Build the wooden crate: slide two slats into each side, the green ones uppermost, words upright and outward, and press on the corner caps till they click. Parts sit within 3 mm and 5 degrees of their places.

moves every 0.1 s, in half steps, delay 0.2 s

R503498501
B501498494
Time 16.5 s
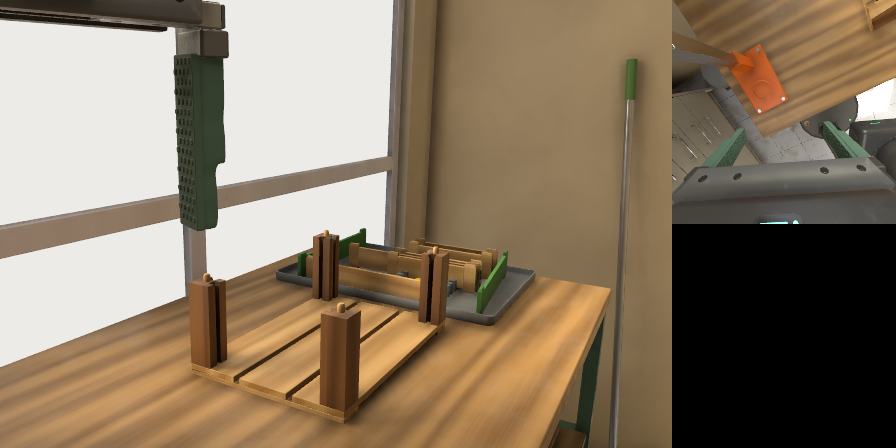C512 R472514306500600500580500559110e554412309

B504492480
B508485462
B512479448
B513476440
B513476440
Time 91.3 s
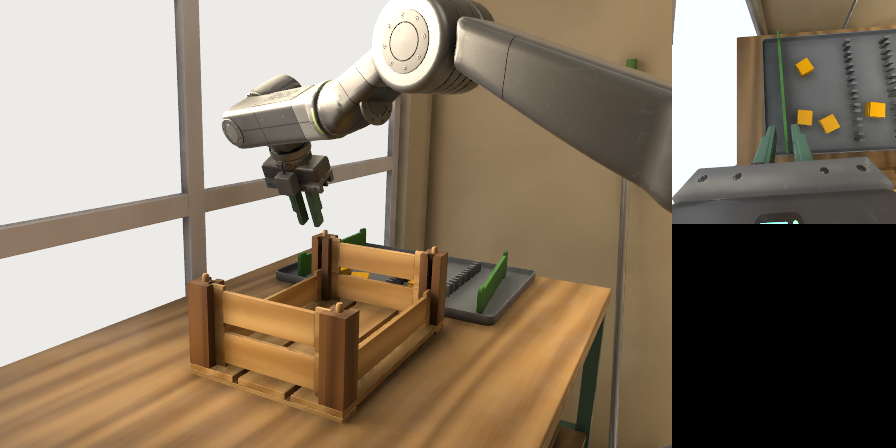C512 R490557508523590538586500449021e526487410

hold
R507508502
R511522507501500502500
R512542513
R514556517
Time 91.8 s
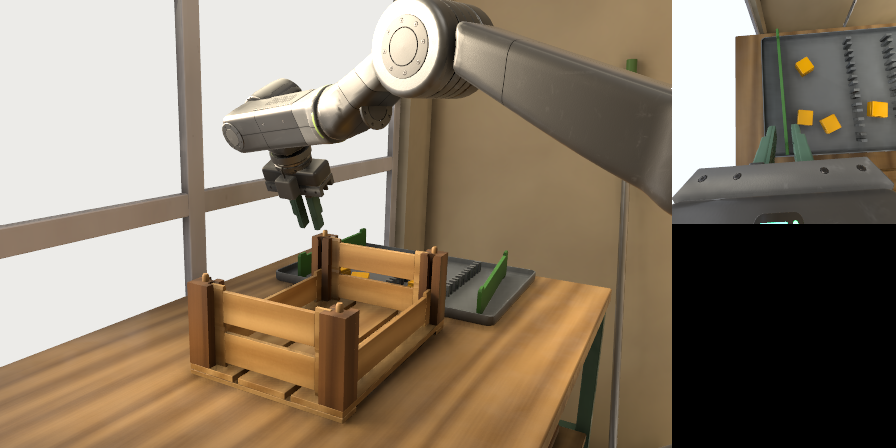C512 R491560509522590538586500450021e526488410

R512560513
R509548510
R506532505
R504520501
R502506499
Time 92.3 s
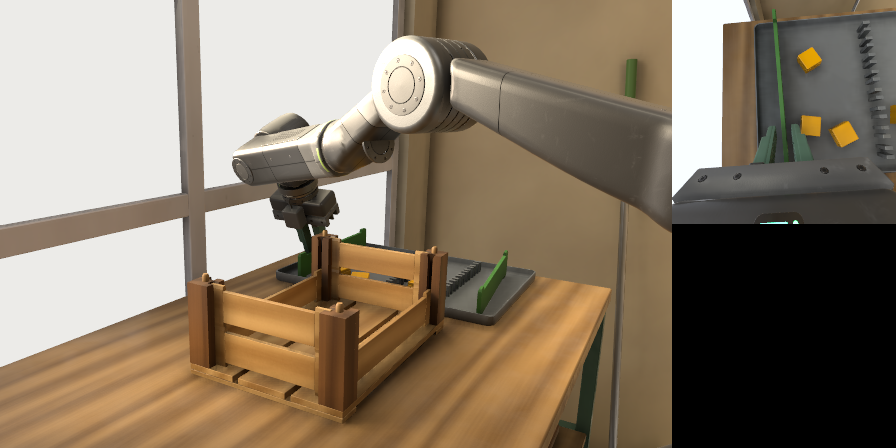C512 R493573512522590538586500450021e526498413

hold
hold
R503498497500500500479
hold
hold
R502498499
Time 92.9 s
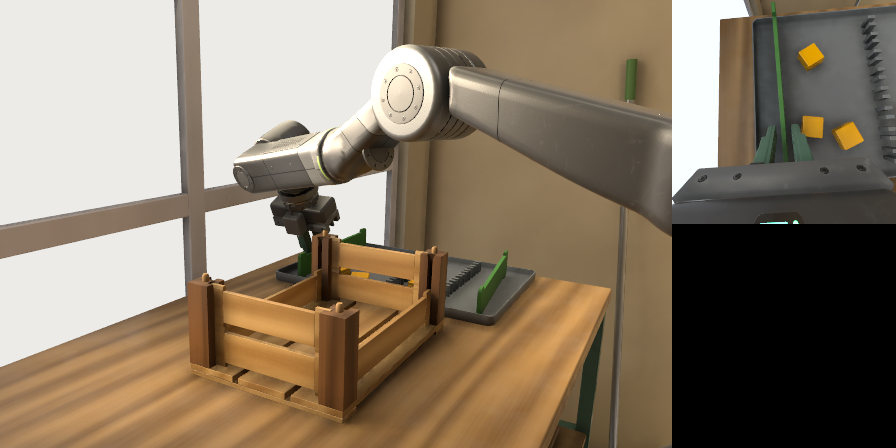C512 R493574512522590538586500450021e526498413

hold
hold
hold
hold
hold
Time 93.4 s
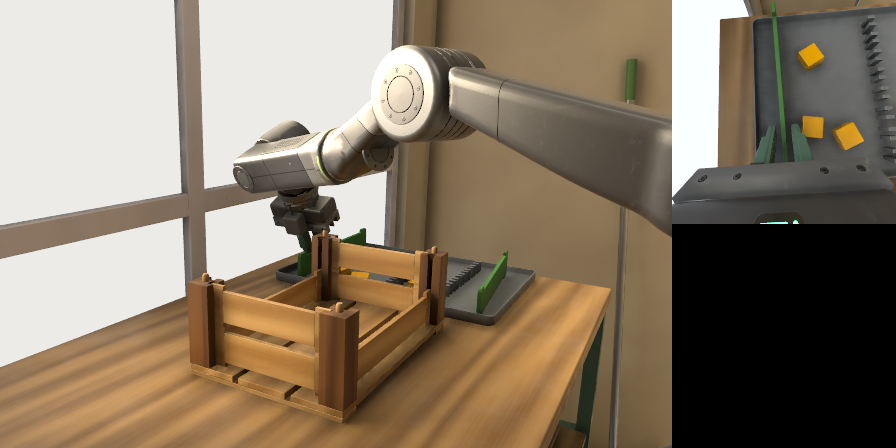C512 R493574512522590538586500450005e526499413

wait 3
R504484499
R503466497
R502440493
R498422488
R494412466
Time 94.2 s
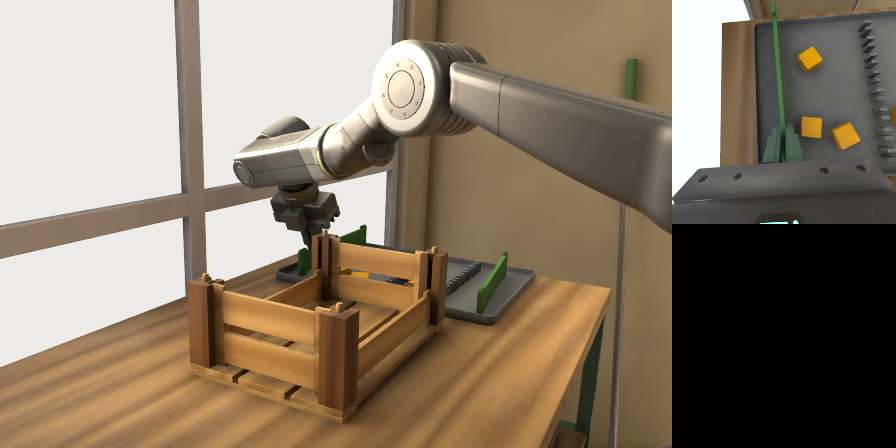C512 R493570512522590538586500450005e527494413

R487416439
R480434414
R477458400
R476474394
R475478393
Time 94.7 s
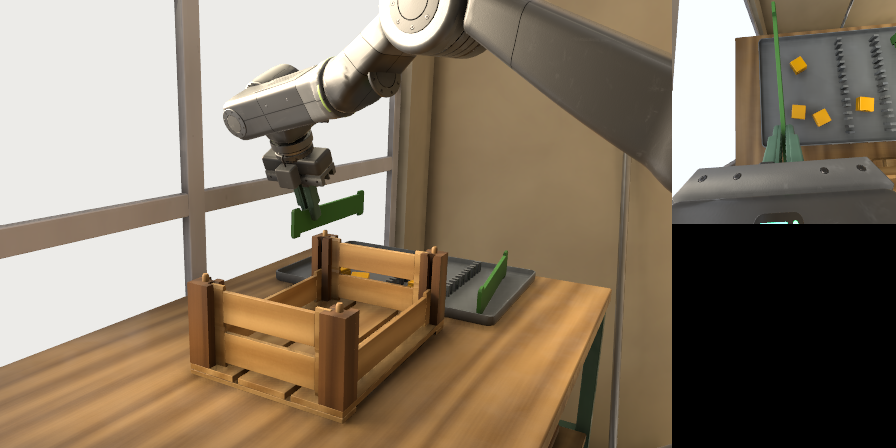C512 R490551498522590538586500450005e527469401

R475480391
R475478391
R475478393
R475478393
R475480393
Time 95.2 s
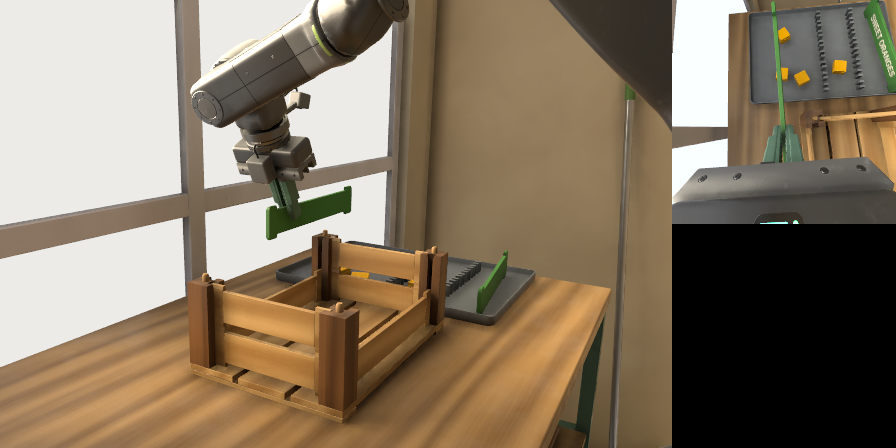C512 R481545466522590539586501450005e526452384

R475480393
R476480394
R477482400
R483492417
R487502437
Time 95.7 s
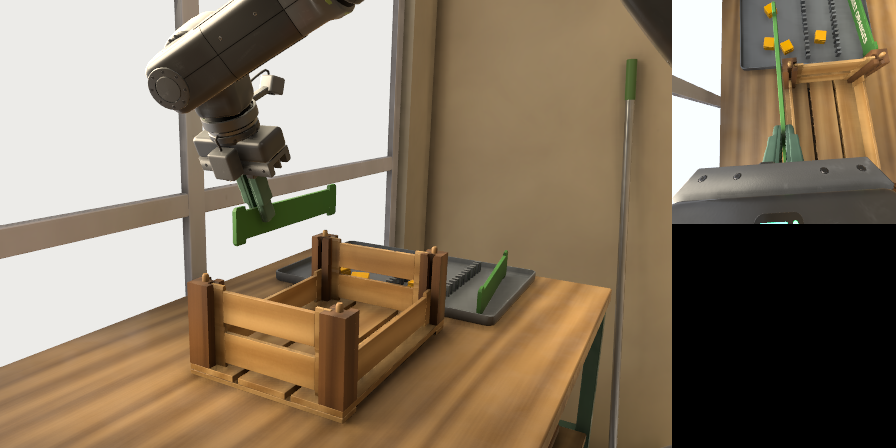C512 R475540440522590538586500450005e525442367

R493512463
R498514482
R500510494
hold
hold
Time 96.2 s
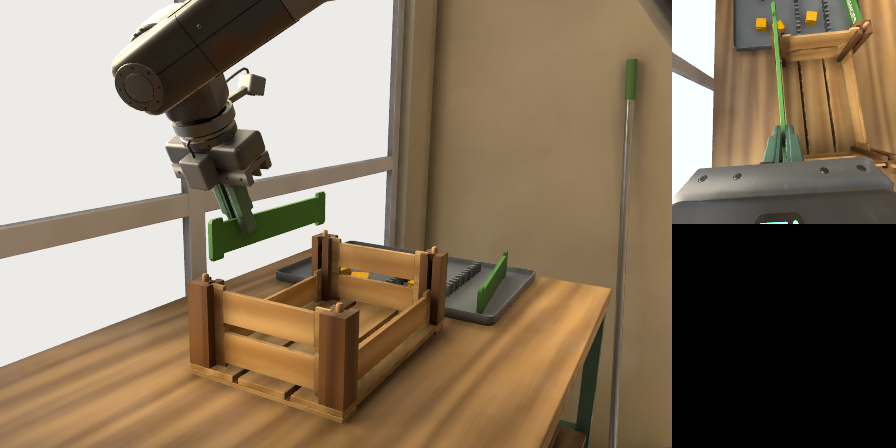C512 R472542429522590538586500449005e524441363

hold
R504506501503500497500
R505516503505500496500
R504524501505500496500
R504520499
R501512496
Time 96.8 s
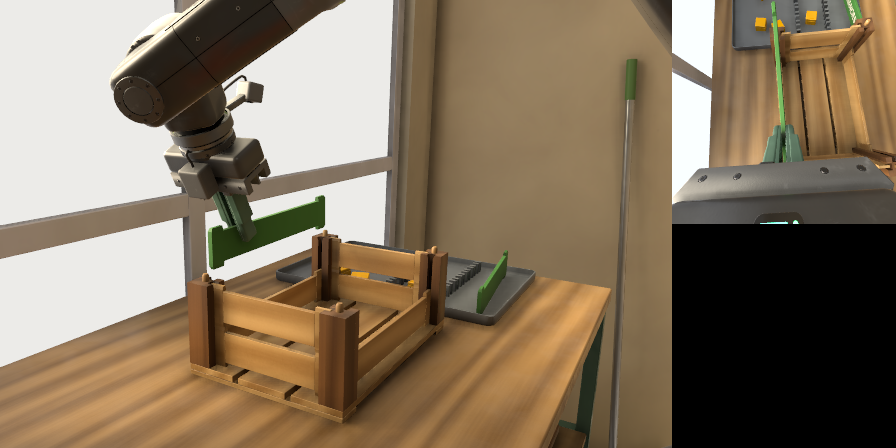C512 R472545429524589540586500450005e522443363

R498506494
R501504496497500503500
R502506499494500506500
R504514501
R504524501498500501500
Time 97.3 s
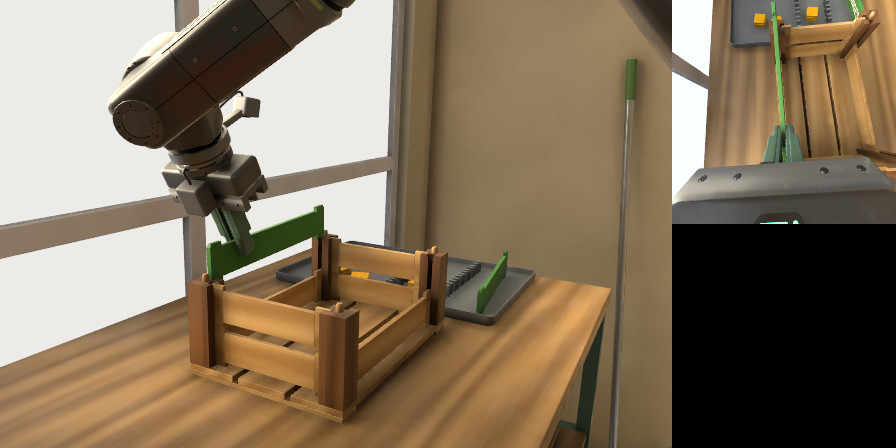C512 R472548428523589539586500449005e522444364

R502538499
R502544499
R504534499
R502520499
R502508499
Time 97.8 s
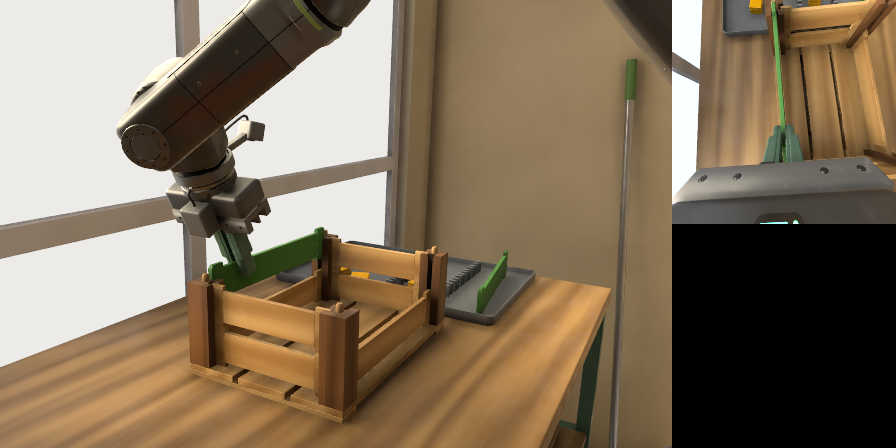C512 R472558429522590538586500450005e518448366

hold
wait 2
R504498499500500500516
hold
hold
R502498499
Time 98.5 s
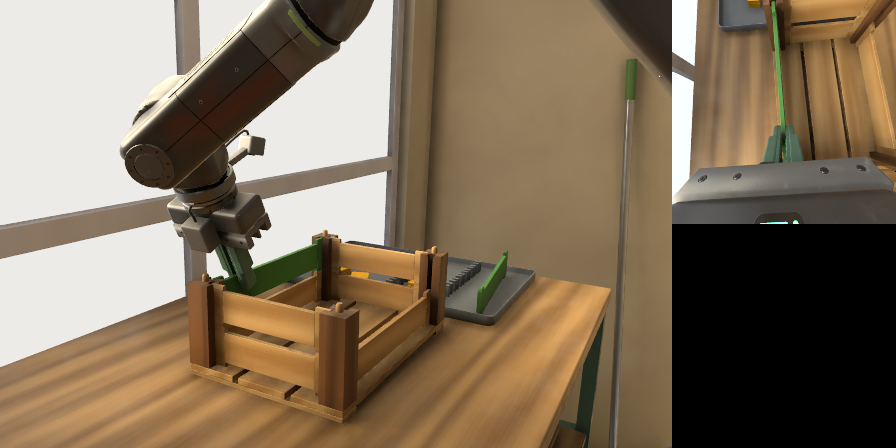C512 R472559429522590538586500450013e518449366

hold
hold
R502490499
R502478499
R504454499
R509428501
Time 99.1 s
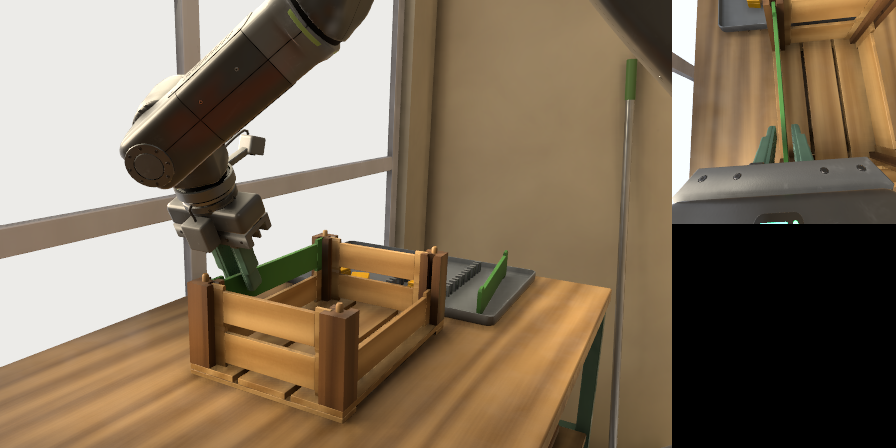C512 R472558429522590538586500450021e518448366

R522418510497498503500
R541430523493498504500
R561456535491498505500
R579486547489498505500
R589504552488498508500
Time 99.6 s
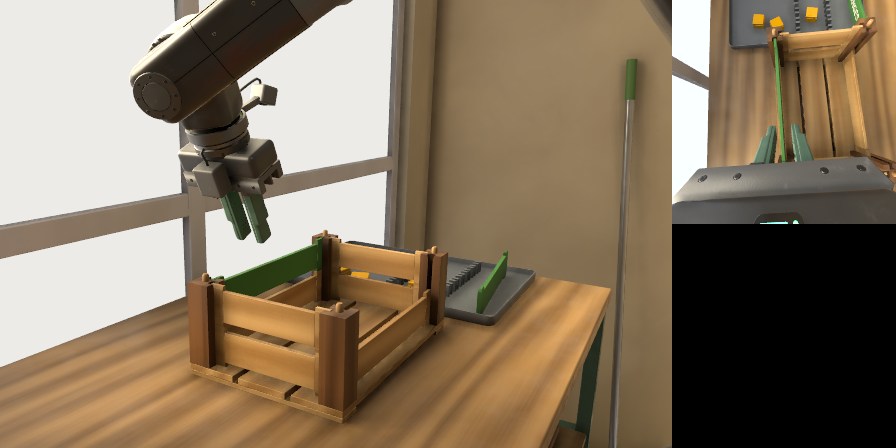C512 R478542432520591535587500451021e529437366

R594514553488498508500
R591514551487496506500
R591516551487496506500
R591516551487498506500
R591516551487498506500
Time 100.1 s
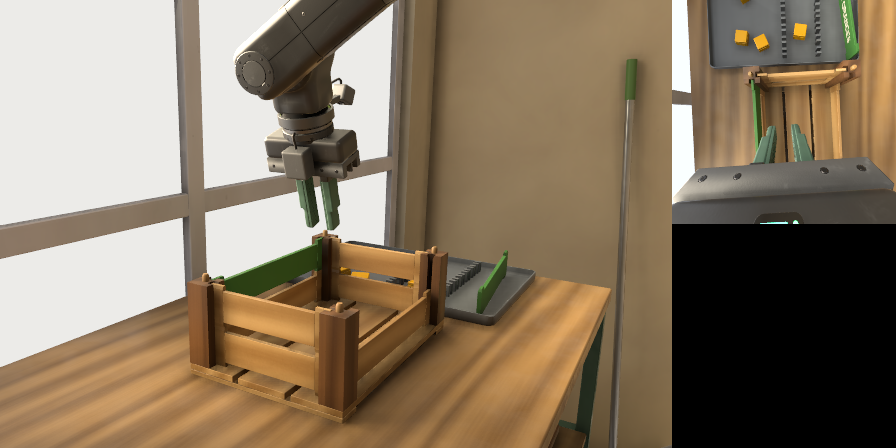C512 R501544446513596525588500453021e542433376

R589516552488496508500
R591516551488496508500
R591516551485498507500
R591514551485498507500
R589516550487496506500
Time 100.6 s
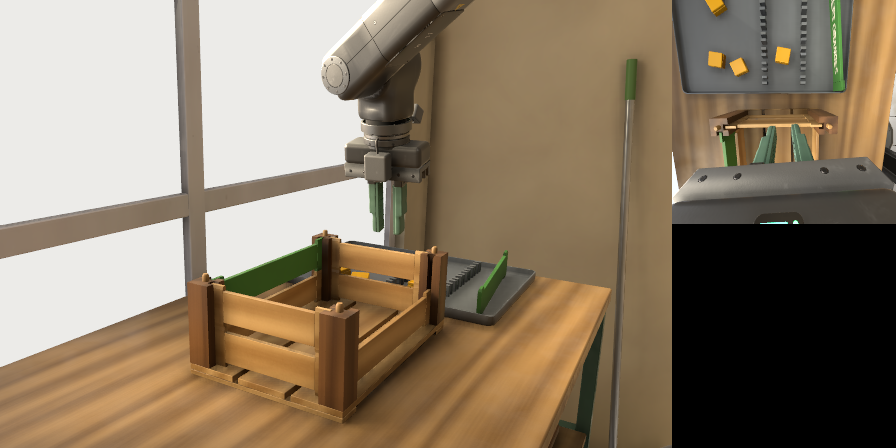C512 R525549460506599513590500456021e554434389

R586516547489496504500
R571518541490498503500
R556524531493498504500
R536524520495498504500
R519520509
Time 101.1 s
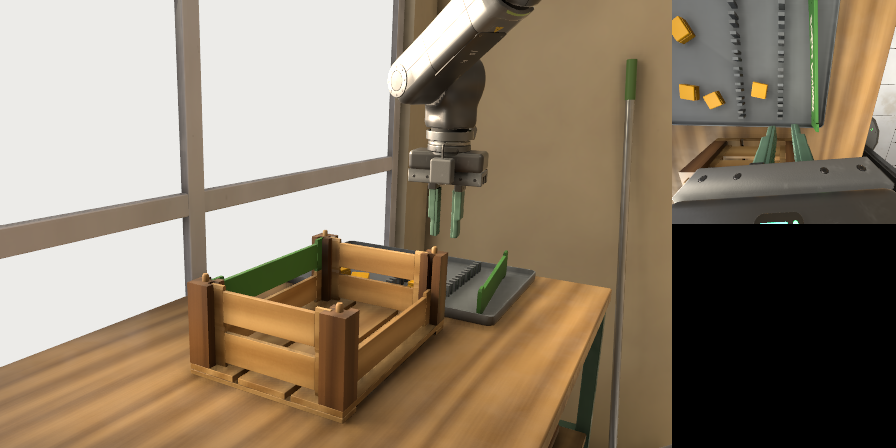C512 R546554473501600502591500458021e563439401

R506514500
hold
hold
hold
hold
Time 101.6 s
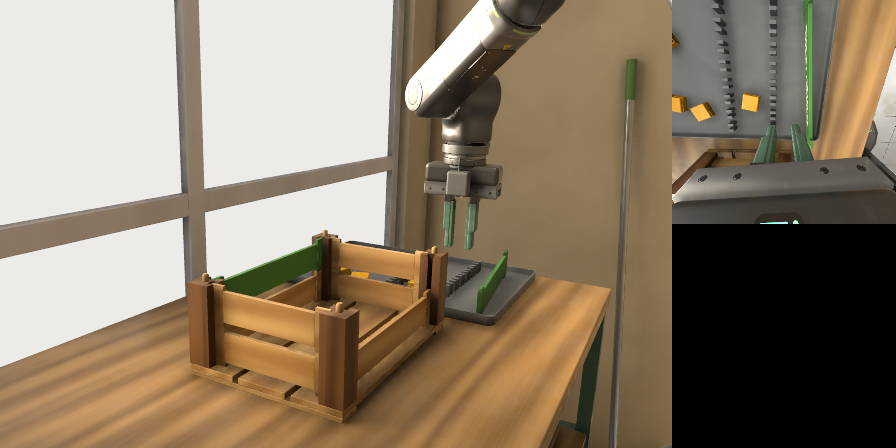C512 R550558475500600500591500459021e564441404

hold
R499498498
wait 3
R512500505
R524502511
R546504521
R563504527
R568508529500502500500
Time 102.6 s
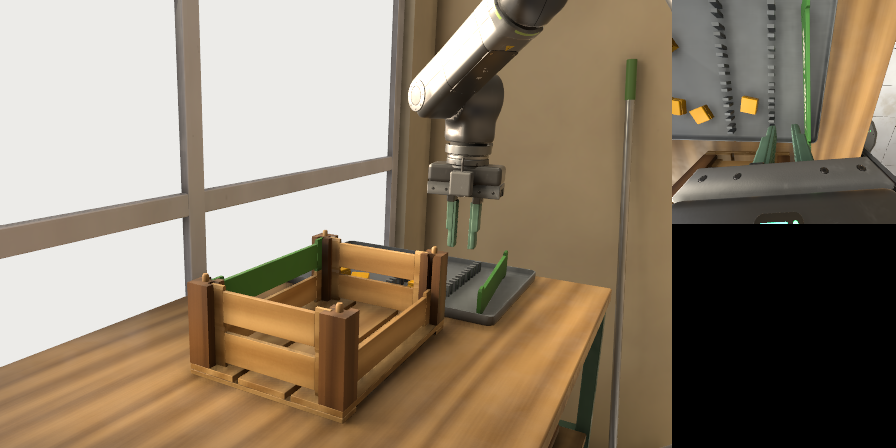C512 R553558477500600500591500459021e566442406

R558516524
R536536516
R519554507499500498500
R506558500
R502550499
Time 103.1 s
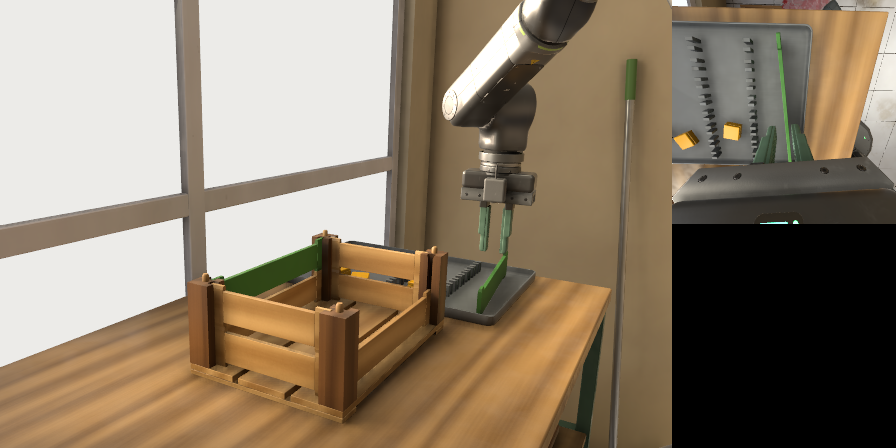C512 R567566484500600499591500458021e572448413

R499534498
R499520498
R499510498
hold
hold
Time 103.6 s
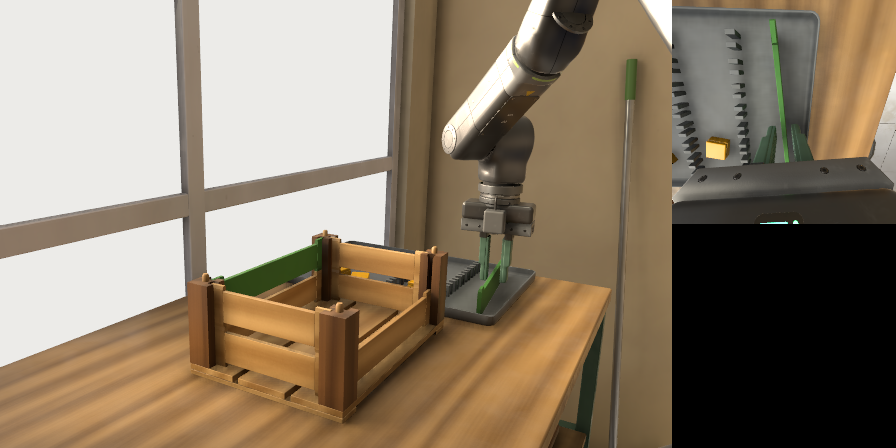C512 R568575484500600499591499458021e571453416

R501496497500500500479
R501498497
hold
hold
R499498498
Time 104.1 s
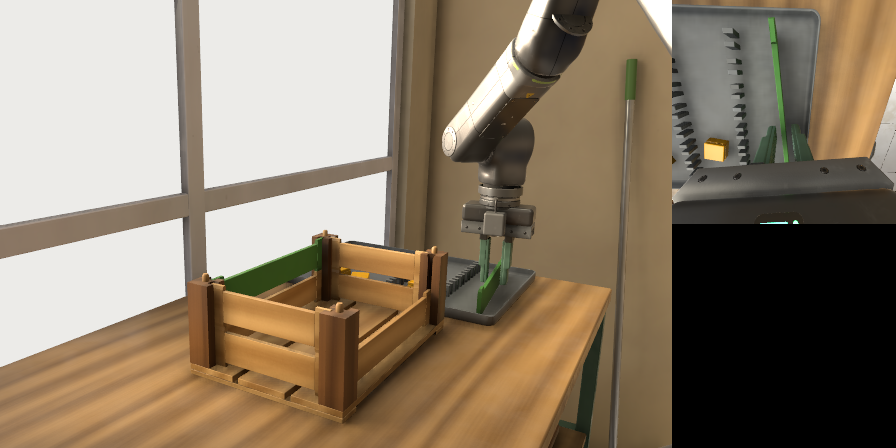C512 R568575484500600499591499458021e571453416

hold
hold
hold
R499482498
R499464498
R499438496500498500500
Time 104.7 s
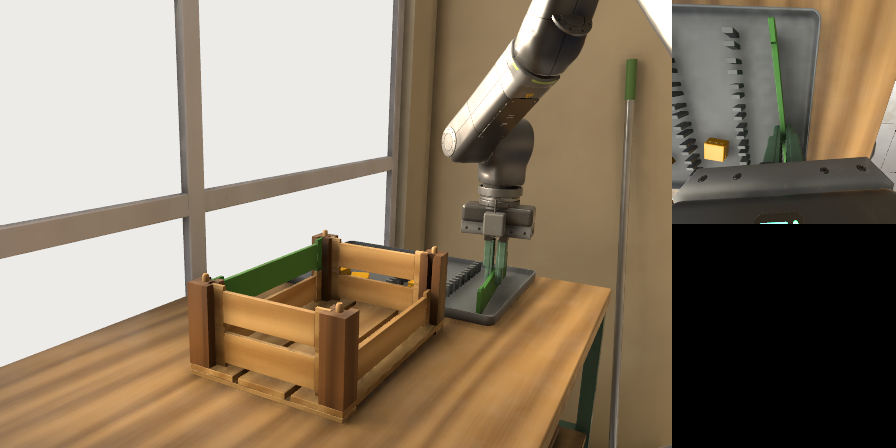C512 R568574484500600499591499458005e571452416

R498422492500494500500
R491416484500482500500
R482424476500468500500
R475444466500456500500
R469466459500446500500
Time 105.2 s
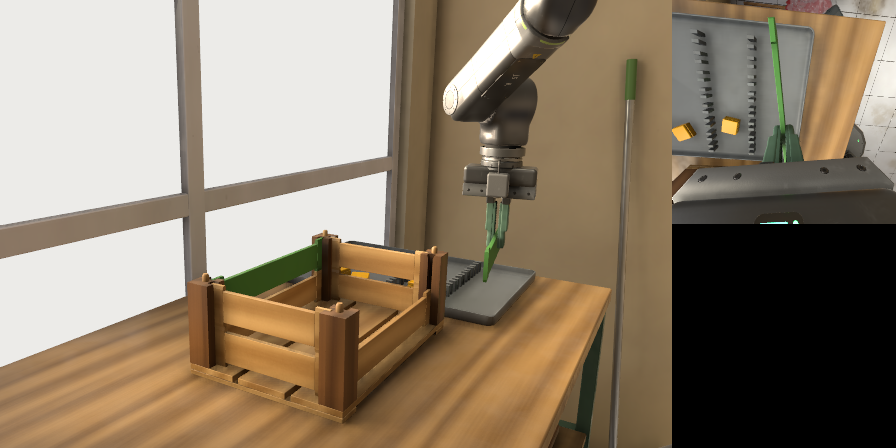C512 R566555481500600500595500470005e572441407

R467480456500442500500
R467486456500442500500
R470486457500444500500
R468486458498444501500
R467486456498442501500
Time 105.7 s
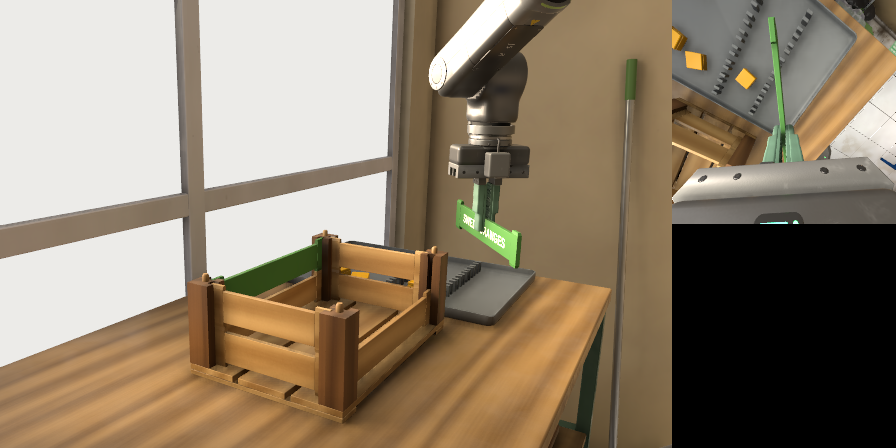C512 R557550470501600500598499522005e569434397

R467486456500442500500
R469484455501442502500
R469484455501442502500
R467486456500442500500
R468486458500442500500
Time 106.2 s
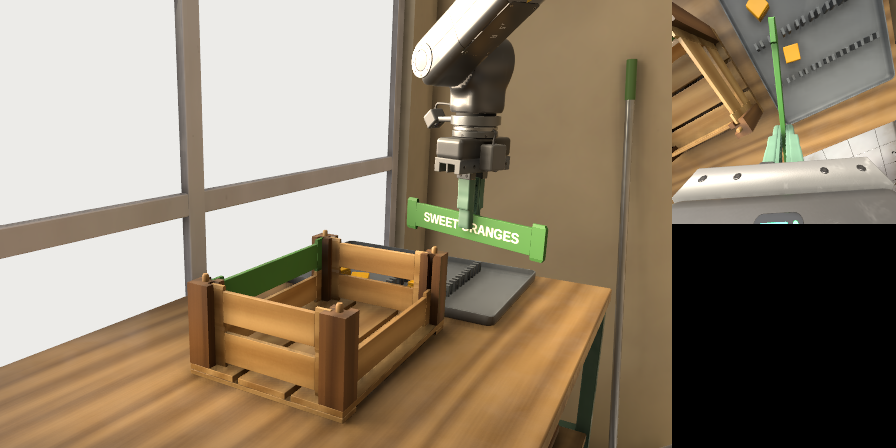C512 R548546458500600500572500569005e566429389

R468486458498444501500
R470486457498444501500
R469486455500442500500
R467486456500442500500
R467486456500442500500
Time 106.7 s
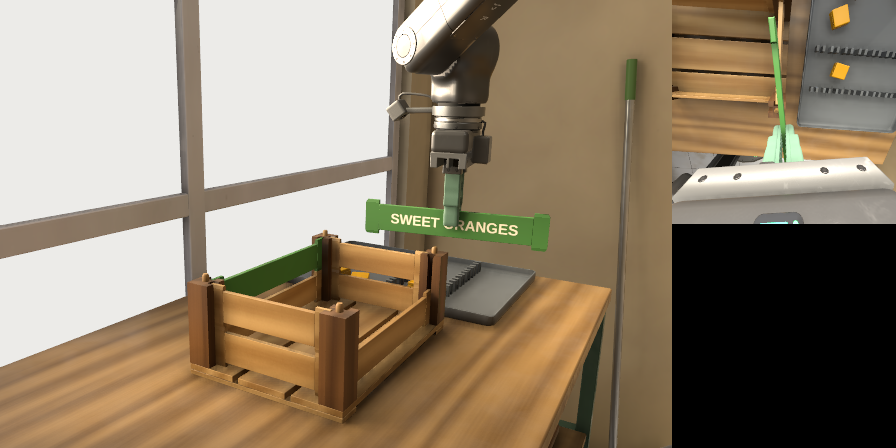C512 R540543447500600500527500596005e564425380

R470486457500442500500
R470484457500442500500
R470486457498444501500
R469486455498444501500
R469486455500442500500
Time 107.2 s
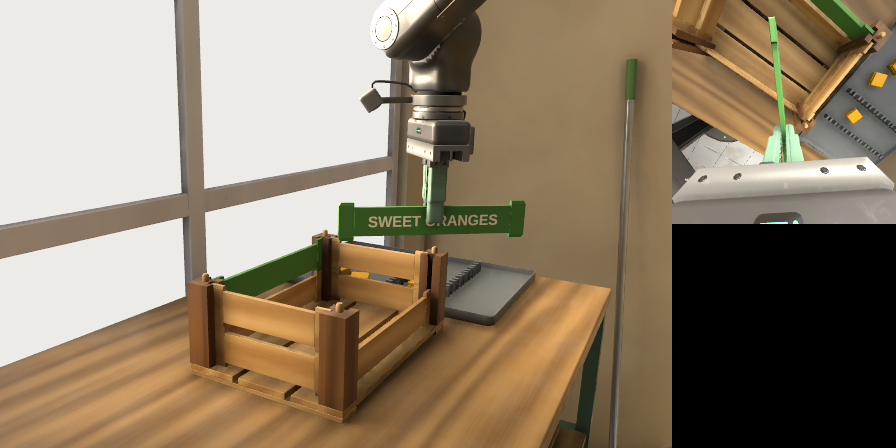C512 R531539436501600500473500596005e562421372

R467486456501442502500
R470486457501444502500
R472492458500446500500
R474500462500448500500
R478516469498458501500
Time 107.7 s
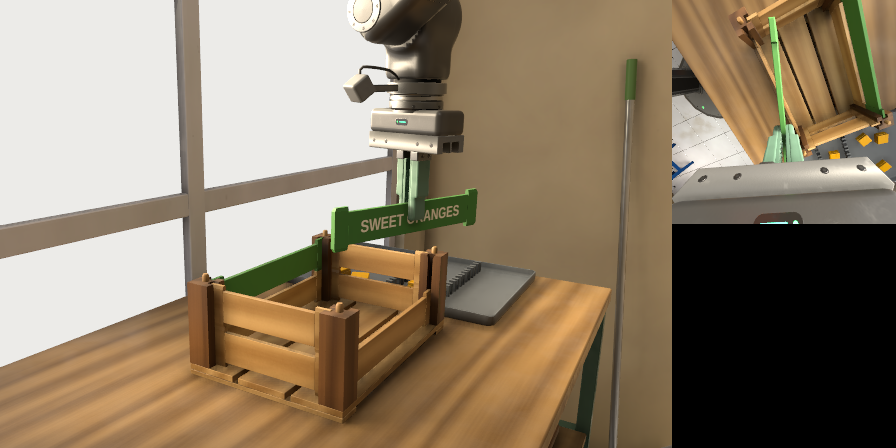C512 R522536424501600500428500570005e562419364

R485530478498470501500
R492532488500484500500
R498524494
R501512497
hold
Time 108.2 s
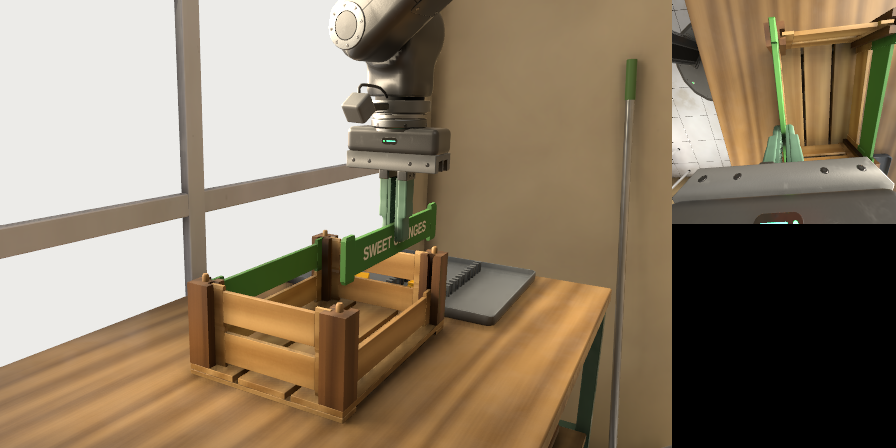C512 R518543419501600500414501551005e557420365

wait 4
R504498499500498500500
hold
hold
hold
R502506499504500499500
R502514499508500498500
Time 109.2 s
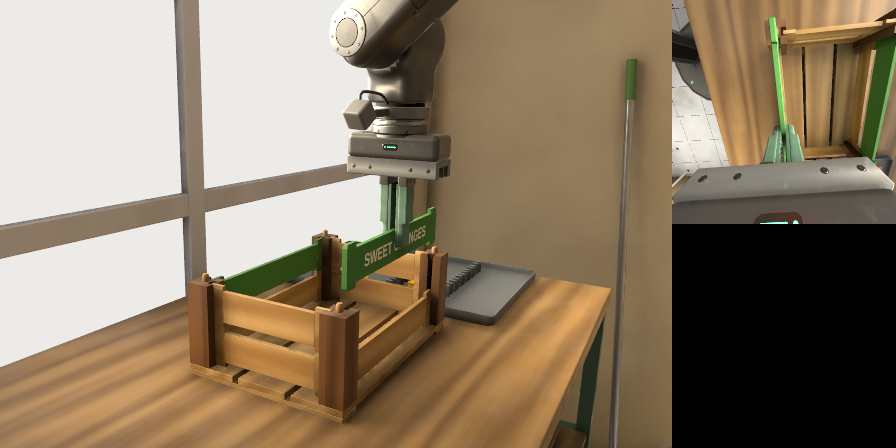C512 R519543419501600500413501550005e557421365

R502520499
R502522499
R501516497
R500506494
R501504496499500503500
